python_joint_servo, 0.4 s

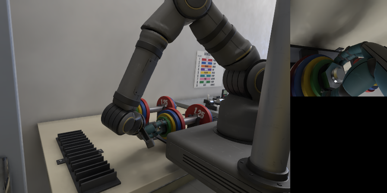R joints -67 42 1 115 -46 80 34, 261 140 92, 1 -100 0, 71 1 -70, 56, tips 8 4 104, 21 71 105, 8 76 105. Torso joints 576. Base. Camera -157 498 301, 80 -57 -18, -57 -82 4
arm.servo_j([-1.167, 0.730, 0.016, 2.013, -0.807, 1.404, 0.598])
arm.gripper.move(0.056)
arm.move_thumb(0.008, 0.004, 0.104)
arm.move_index(0.021, 0.071, 0.105)
arm.move_middle(0.008, 0.076, 0.105)
torso.move(0.576)
base.move(0.000, 0.000, 0.000)

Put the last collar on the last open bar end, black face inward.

arm.gripper.move(0.055)
arm.move_thumb(0.013, 0.006, 0.104)
arm.move_index(0.020, 0.072, 0.105)
arm.move_middle(0.005, 0.073, 0.106)
